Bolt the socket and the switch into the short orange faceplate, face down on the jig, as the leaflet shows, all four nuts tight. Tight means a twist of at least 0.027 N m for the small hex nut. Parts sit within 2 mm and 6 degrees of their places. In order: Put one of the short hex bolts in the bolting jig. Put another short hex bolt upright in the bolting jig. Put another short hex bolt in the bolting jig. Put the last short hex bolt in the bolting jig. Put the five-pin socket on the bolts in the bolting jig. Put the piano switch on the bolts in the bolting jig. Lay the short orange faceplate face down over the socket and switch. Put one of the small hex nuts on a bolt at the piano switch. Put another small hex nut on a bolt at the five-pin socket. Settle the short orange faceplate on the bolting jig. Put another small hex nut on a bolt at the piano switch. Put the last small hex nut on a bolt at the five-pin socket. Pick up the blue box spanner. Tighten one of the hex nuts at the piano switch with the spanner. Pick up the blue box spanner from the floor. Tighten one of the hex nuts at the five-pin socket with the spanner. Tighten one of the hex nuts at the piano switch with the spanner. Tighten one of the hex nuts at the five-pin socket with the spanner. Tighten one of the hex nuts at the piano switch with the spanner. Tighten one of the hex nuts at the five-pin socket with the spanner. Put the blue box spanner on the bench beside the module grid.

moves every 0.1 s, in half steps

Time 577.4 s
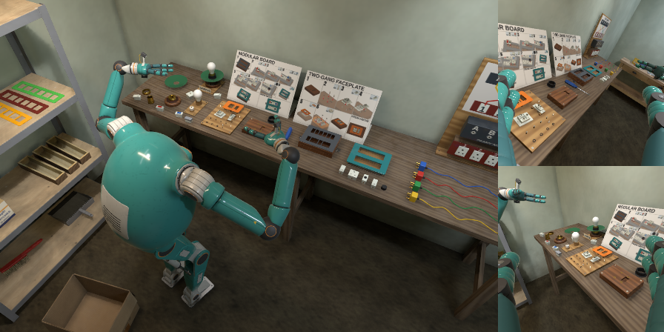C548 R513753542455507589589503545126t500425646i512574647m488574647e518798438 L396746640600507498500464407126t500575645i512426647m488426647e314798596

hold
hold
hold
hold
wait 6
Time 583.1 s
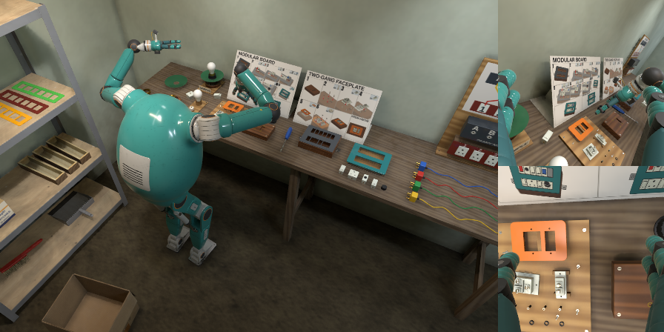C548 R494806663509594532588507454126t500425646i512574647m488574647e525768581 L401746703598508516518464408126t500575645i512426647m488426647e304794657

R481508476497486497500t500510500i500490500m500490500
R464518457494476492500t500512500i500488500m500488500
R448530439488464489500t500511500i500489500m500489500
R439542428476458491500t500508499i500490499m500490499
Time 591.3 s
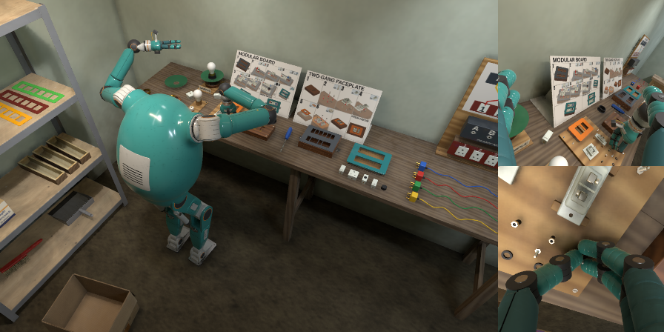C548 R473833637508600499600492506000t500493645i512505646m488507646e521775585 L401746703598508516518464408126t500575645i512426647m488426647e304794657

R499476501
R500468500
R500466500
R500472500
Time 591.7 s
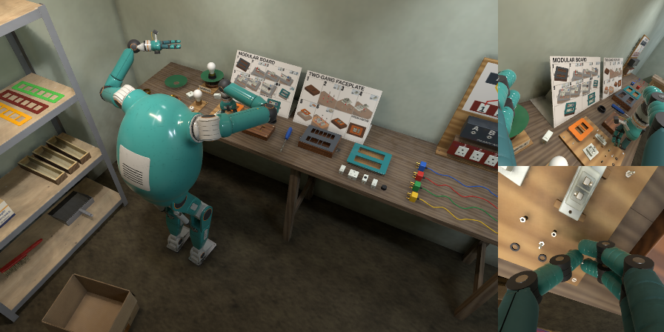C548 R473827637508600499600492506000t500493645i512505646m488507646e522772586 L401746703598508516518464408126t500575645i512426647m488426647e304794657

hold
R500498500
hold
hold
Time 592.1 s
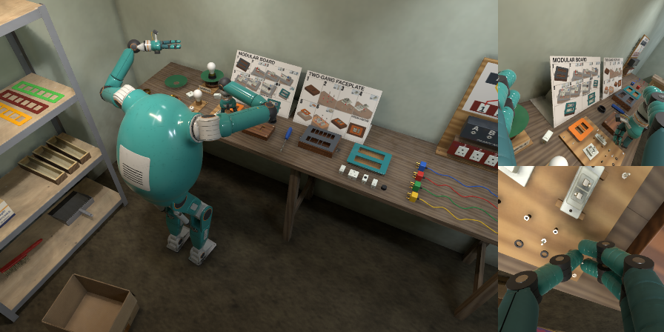C548 R473825637508600499600492506000t500493645i512505646m488507646e522771586 L401746703598508516518464408126t500575645i512426647m488426647e304794657

R503490500
R511480500500496500500
R540480499500492500500
R568486498500486500500
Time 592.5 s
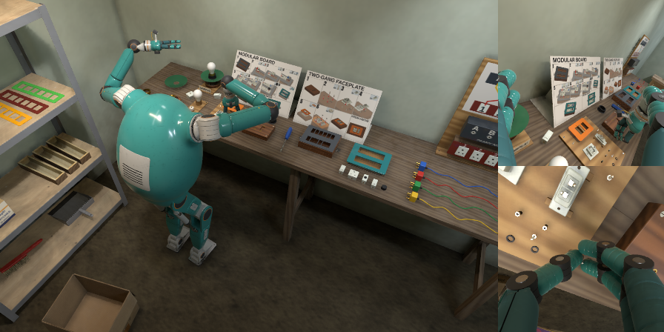C548 R479821637508600499599492510000t500493645i512505646m488507646e524769584 L401746703598507516518464408126t500575645i512426647m488426647e304794657

R585492498499482501500
R593498498497482500500
R595500499499482499500e526480450
R593502501501480499500
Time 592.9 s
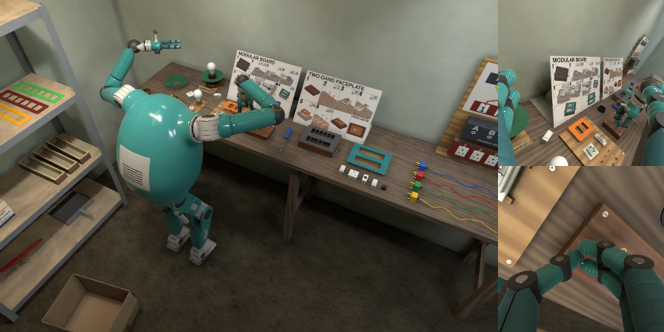C548 R499821637508600499597493524000t500493645i512505646m488507646e530766573 L401746703598508516518464408126t500575645i512426647m488426647e304794657

R589508499501482499500
R576516498499484499500
R548522499499490499500
R520522500
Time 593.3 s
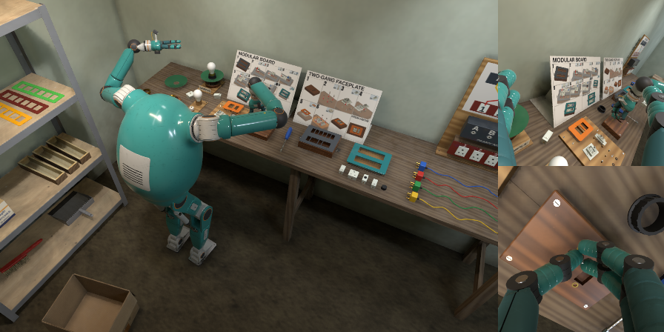C548 R512825637508600500594493533000t500493645i512505646m488507646e532765566 L401746703598508516518464408126t500575645i512426647m488426647e304794657

R503514500
hold
hold
hold
R499508501
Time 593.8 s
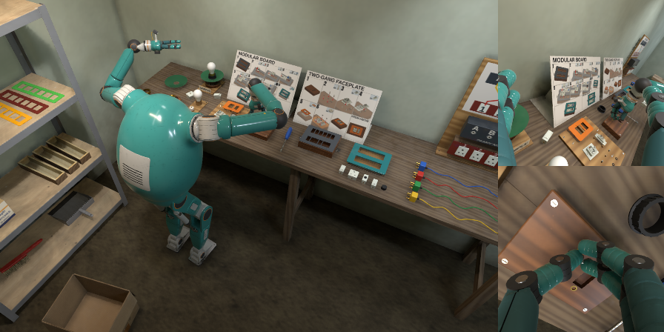C548 R512826637508600500594492533000t500493645i512505646m488507646e532766566 L401746703598508516518464408126t500575645i512426647m488426647e304794657

R499514501
R497512500
hold
R500500500
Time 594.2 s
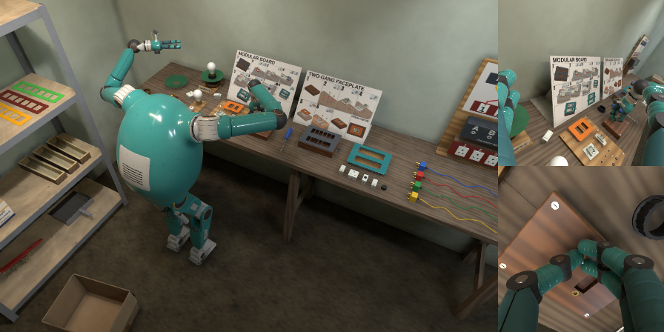C548 R512828637508600500594492533000t500493645i512505646m488507646e532767566 L401746703598508516518464408126t500575645i512426647m488426647e304794657

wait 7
R500502500
hold
hold
hold
hold
R500502500
hold
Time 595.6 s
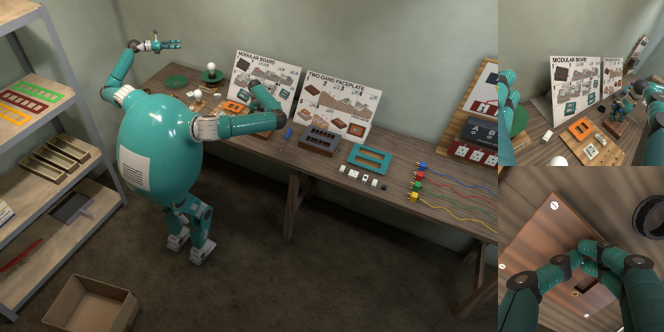C548 R512828637508600500594492533000t500493645i512505646m488507646e532767566 L401746703598508516518464408126t500575645i512426647m488426647e304794657

hold
hold
Rm500499500
Rt500499500m500499500
Rt500498500i500502500m500502500
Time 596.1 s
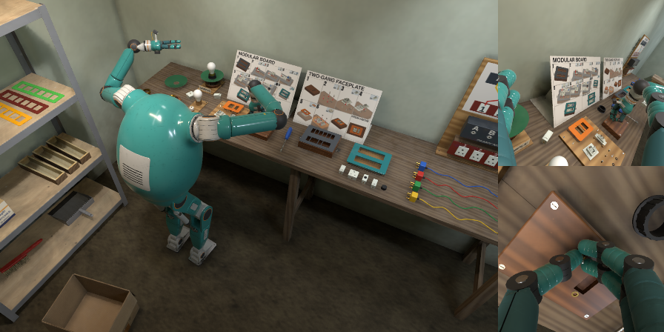C548 R512828637508600500594492533000t500493645i512505646m488507647e532767566 L401746703598508516518464408126t500575645i512426647m488426647e304794657

Rt500497500i500503500m500503500
Rt500497500i500504500m500504500
Rt500497500
Ri500503501m500502500
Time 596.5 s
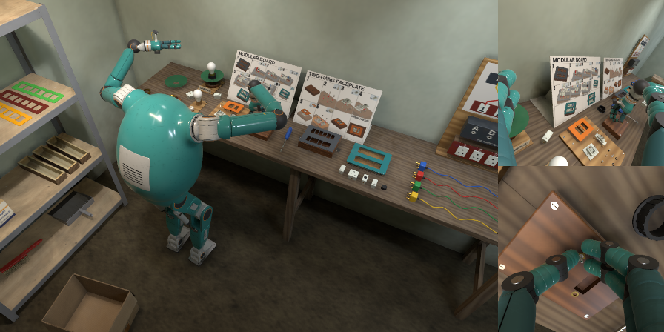C548 R512828637508600500594492533004t500489645i512510646m488511647e532767566 L401746703598508516518464408126t500575645i512426647m488426647e304794657

Rt500498500
Ri500502501m500501500
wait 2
Ri500501500
R500496500
R500490500
R500482500t500497500i500503500m500503500
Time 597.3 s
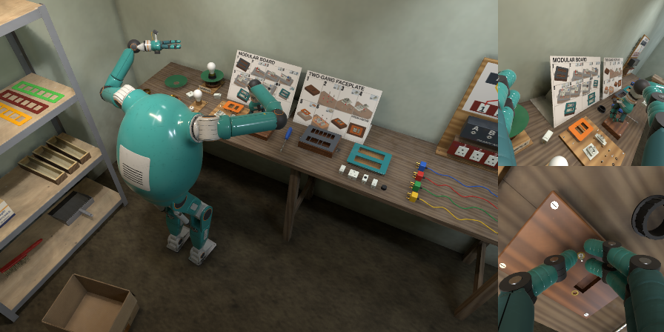C548 R512827637508600500594492533007t500488645i512511647m488511647e532767566 L401746703598508516518464408126t500575645i512426647m488426647e304794657

R500476500
R500478500
R500488500m500501500
hold
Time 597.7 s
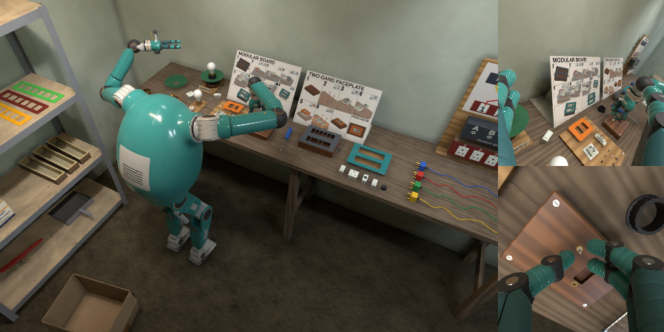C548 R512823637508600500594492533012t500485645i512514647m488514647e532765566 L401746703598508516518464408126t500575645i512426647m488426647e304794657

R500500500500498500500
hold
hold
R487496499504500501500
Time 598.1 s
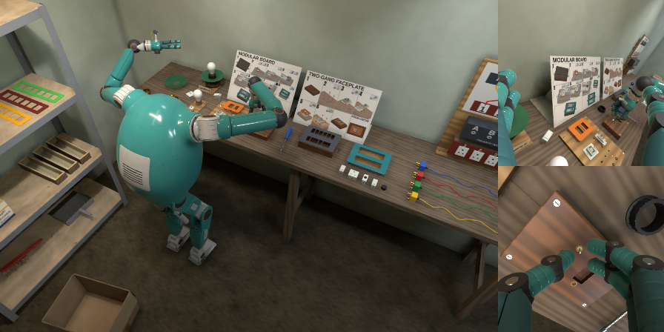C548 R512823637508600500594492534012t500485645i512514647m488514647e532765566 L401746703598508516518464408126t500575645i512426647m488426647e304794657

R470492499510500501500
R441490501520500500500
R412492502527500498500e501504496
R394494501525500499500e495508514
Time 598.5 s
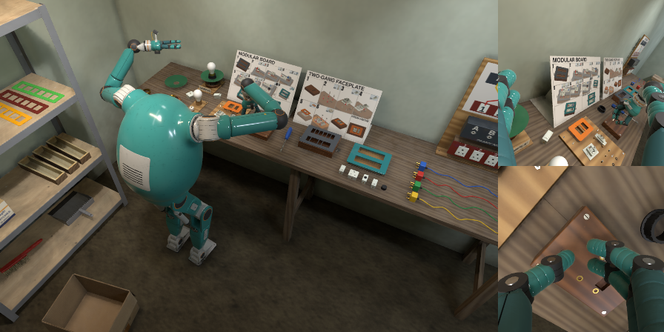C548 R503821637508599511594488533012t500485645i512514647m488514647e533765565 L401746703598508516518464408126t500575645i512426647m488426647e304794657

R384496503517502500500
R381500506501502501500
R384506509484502502500
R393512508473502502500
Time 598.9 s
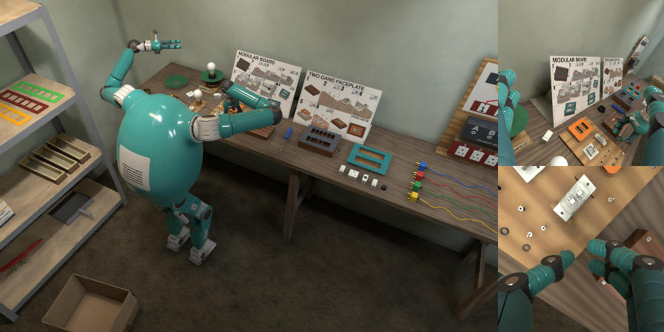C548 R475821638509598516594486531012t500485645i512514647m488514647e526770580 L401746703598508516518464408126t500575645i512426647m488426647e304794657

R407520508470502502500
R441526504479502502500
R475528501490500502500
R494518500
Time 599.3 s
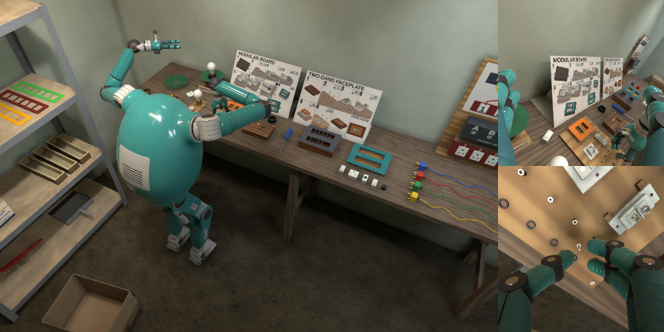C548 R461826639508600500595492531012t500485645i512514647m488514647e515774593 L401746704598508516518464408126t500575645i512426647m488426647e304794657

hold
R500500500500500500500
hold
hold
hold
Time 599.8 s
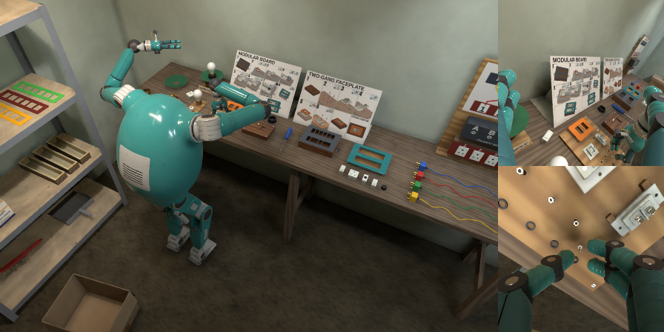C548 R461827639508600500594492532012t500485645i512514647m488514647e515774593 L401746703598508516518464408126t500575645i512426647m488426647e304794657

R501510501i500499500m500499500
R500520503t500501499i500498499m500498499
R499524501t500500501i500499500m500499500e499506499
R500520500t500501500i500499500m500498500
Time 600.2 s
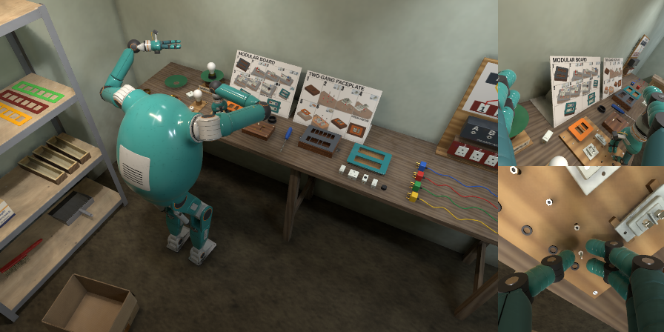C548 R461831639508600500594493532011t500485645i512513646m488513646e515776593 L401746703598508516518464408126t500575645i512426647m488426647e304794657

R501518501m500499500
R500520500t500503500i500498500m500498500
Rt500502500i500499500
Rt500501500
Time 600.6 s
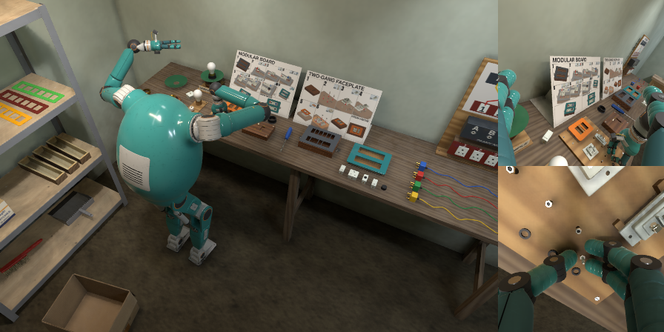C548 R460833639508600500594493532007t500488644i512512646m488511647e515777593 L401746703598508516518464408126t500575645i512426647m488426647e304794657

Ri500499499m500499499
hold
Ri500499500
R504502501
R504500501
R503498500
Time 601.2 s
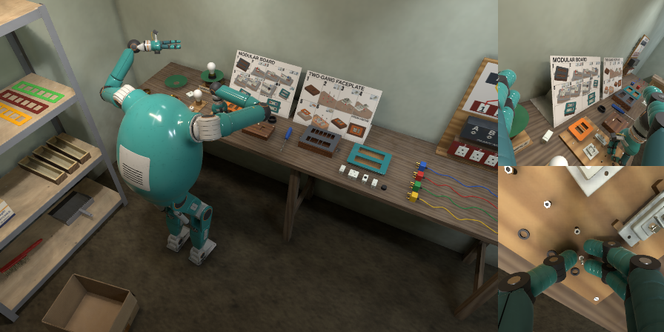C548 R461833639508600500595493532006t500488644i512511646m488510646e515777593 L401746704598508516518464408126t500575645i512426647m488426647e304794657

hold
Rt500501500
hold
Rt500500501m500501501
Rt500500501i500499500
Rt500501501i500498501m500499501
Rt500504500i500496500m500496500
Rt500505500i500495500m500495500
Rt500505500i500495500m500495500
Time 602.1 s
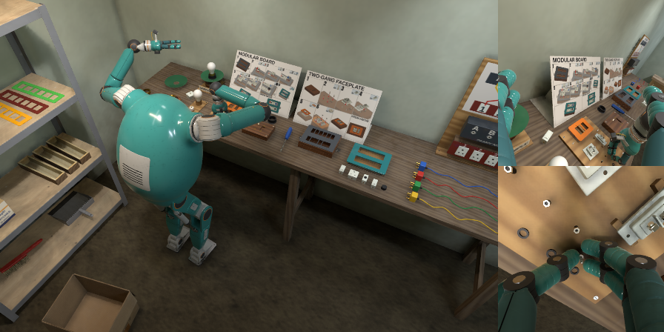C548 R461833639508600500594492532002t500490645i512508647m488509647e515777593 L401746703598508516518464408126t500575645i512426647m488426647e304794657

Rt500501500i500499500m500499500
Rt500502499i500498499m500498499
Rt500503499i500498499m500497499
hold
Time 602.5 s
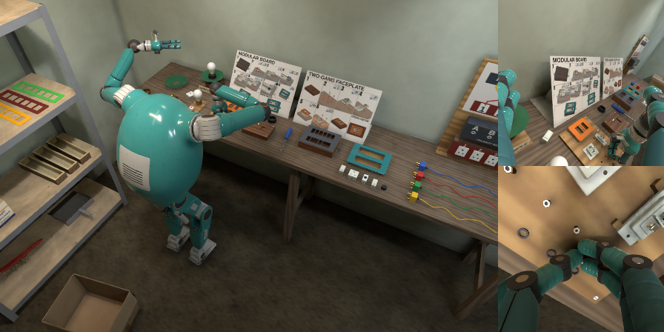C548 R461833639508600500594492532000t500493645i512505646m488507647e515777593 L401746703598508516518464408126t500575645i512426647m488426647e304794657

hold
R500496500t500502499
R500492500
R500482500
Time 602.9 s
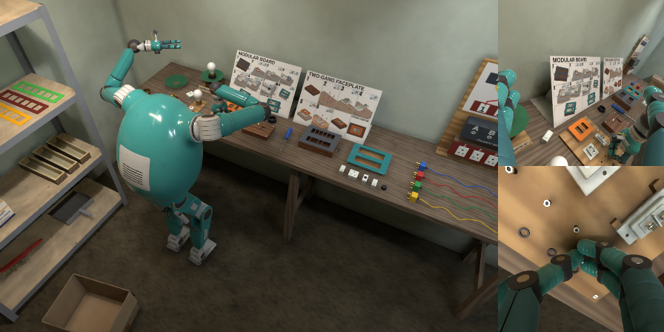C548 R461832639508600500594492532000t500494645i512505646m488506647e515776593 L401746703598508516518464408126t500575645i512426647m488426647e304794657

R500472500
R500466500
R500466500
R500478500
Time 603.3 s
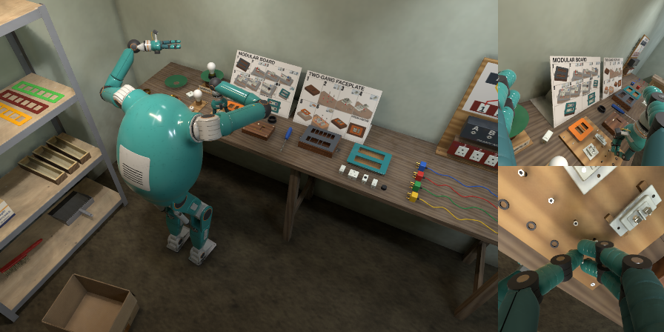C548 R461825639508600500594492532000t500494645i512505646m488506647e515773594 L401746703598508516518464408126t500575645i512426647m488426647e304794657

hold
hold
hold
R506492500
R513482498
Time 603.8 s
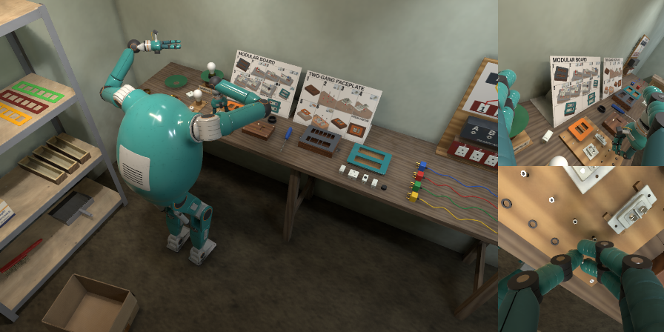C548 R461824639508600500594492532000t500494645i512505646m488506647e516772594 L401746703598508516518464408126t500575645i512426647m488426647e304794657

R540482496500496500500
R566488491500492500500
R583496488500492500500
R592498488500492500500
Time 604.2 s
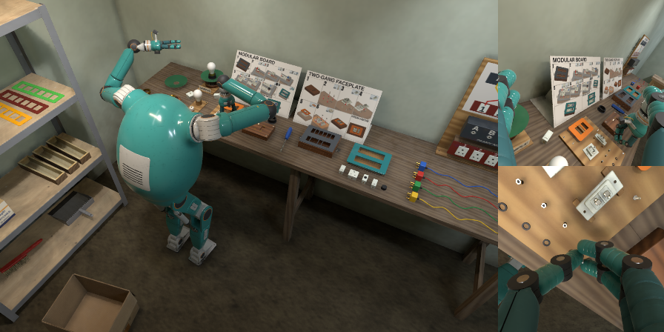C548 R474821638508600501593492536000t500494645i512505646m488506647e522769585 L401746703598508516518464408126t500575645i512426647m488426647e304794657

R593500489500492500500
R593500489499490499500e534480441
R592500488499490499500
R593498489500492500500
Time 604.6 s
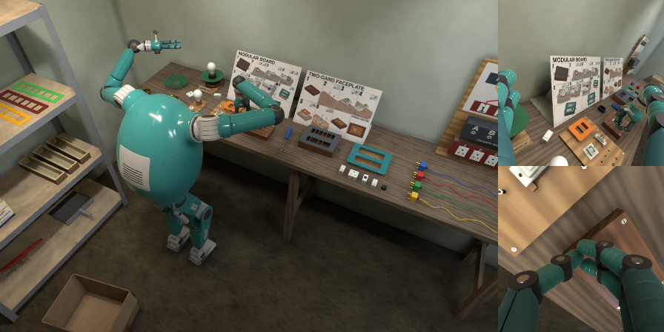C548 R492821635508600500591493542000t500494645i512505646m488506647e530766572 L401746703598508516518464408126t500575645i512426647m488426647e304794657

R592500491500492500500
R590504489500492500500
R585508489501492499500
R575514491501492499500
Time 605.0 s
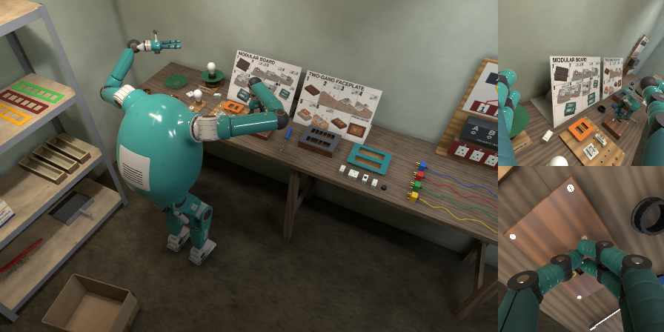C548 R514822633507600501588493548000t500494645i512505646m488506647e534764561 L401746703598508516518464408126t500575645i512426647m488426647e304794657

R547522495
R518524498
R503514500
hold
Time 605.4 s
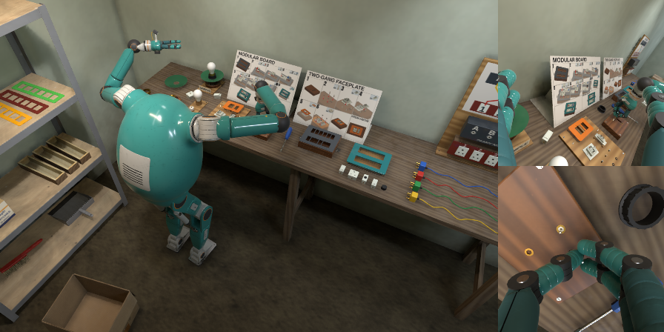C548 R520826632507600502587493550000t500494645i512505646m488506647e534765559 L401746703598508516518464408126t500575645i512426647m488426647e304794657

hold
R499508499
R499514499
hold
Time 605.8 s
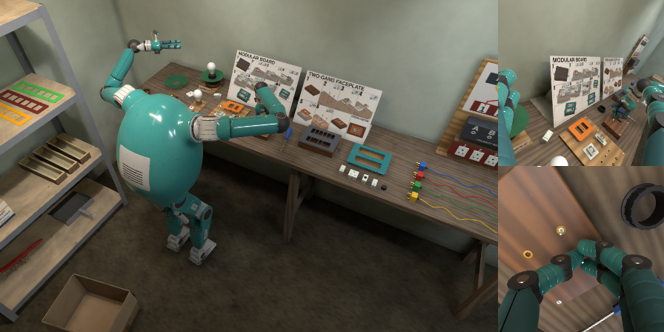C548 R520827632508600502587492549000t500494645i512505646m488506647e534766559 L401746703598508516518464408126t500575645i512426647m488426647e304794657

R500504500
hold
hold
hold
R499498501497500500500
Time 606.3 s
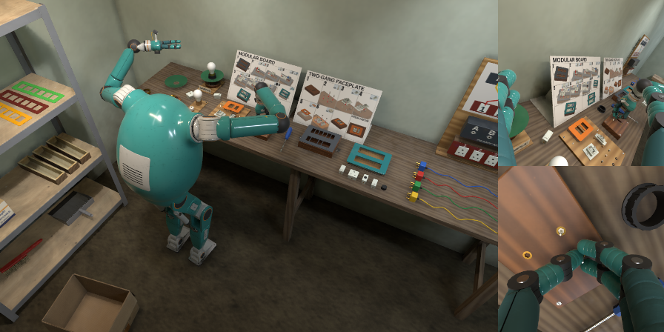C548 R520828632508600502587492549000t500494645i512505646m488506647e534766559 L401746703598508516518464408126t500575645i512426647m488426647e304794657

hold
hold
hold
R501500499501500499500
R501500499503500500500
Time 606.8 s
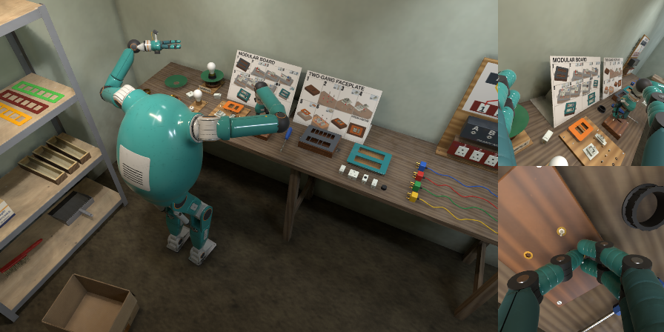C548 R520827632508600501587492550000t500494645i512505646m488506647e534766559 L401746703598508516518464408126t500575645i512426647m488426647e304794657

hold
hold
hold
hold
R500500500499500501500
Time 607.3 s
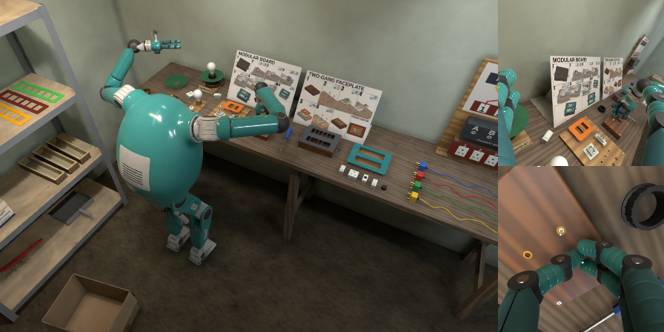C548 R520828632508600502587493549000t500494645i512505646m488506647e534766559 L401746703598508516518464408126t500575645i512426647m488426647e304794657

hold
hold
R501502501
hold
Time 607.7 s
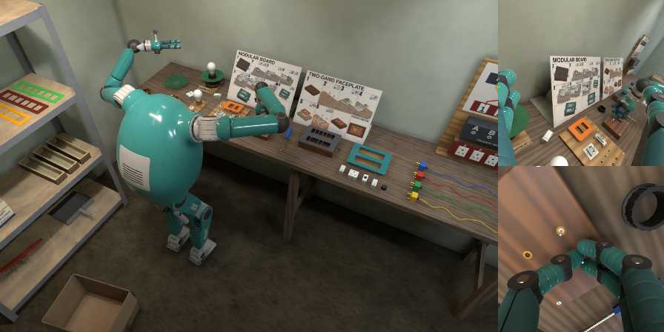C548 R520828632507600501587493550000t500494645i512505646m488506647e534766559 L401746703598508516518464408126t500575645i512426647m488426647e304794657

R500504500
hold
hold
hold
Rt500501500m500499499
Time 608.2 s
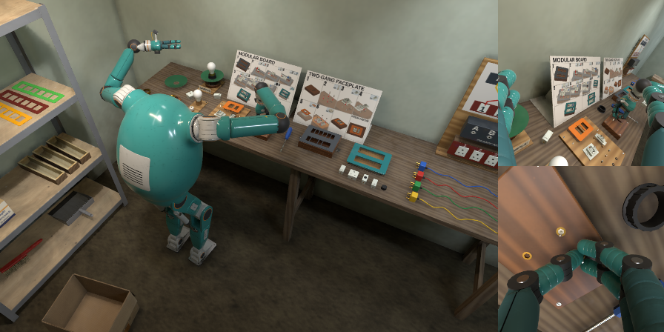C548 R520828632507600501587493550000t500494645i512505646m488506647e534766559 L401746703598508516518464408126t500575645i512426647m488426647e304794657

Rt500499500i500499500m500499500
Rt500498500i500502500m500502500
Rt500497500i500503500m500503500
Rt500496500i500505500m500505500
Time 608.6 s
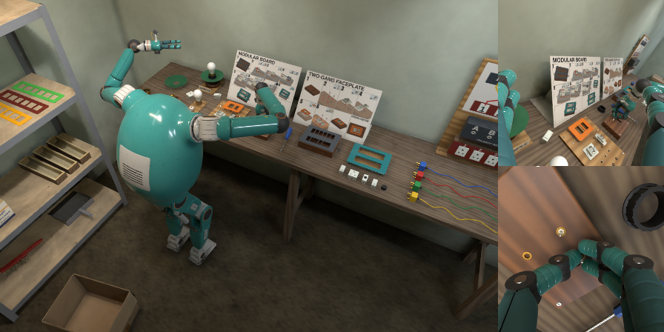C548 R520828632507600501587493550000t500491645i512506646m488508647e534766559 L401746703598508516518464408126t500575645i512426647m488426647e304794657

Ri500505500
Rt500497500
hold
Ri500502501
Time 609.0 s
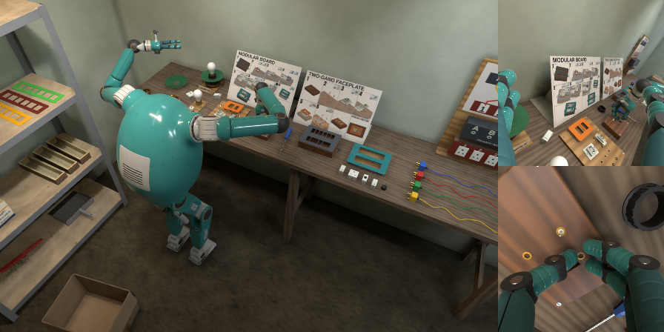C548 R520828632507600501587493550006t500488645i512510646m488512647e534766559 L401746703598508516518464408126t500575645i512426647m488426647e304794657

hold
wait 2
R500498500
R500492500
R500482500t500497500i500503500m500502500
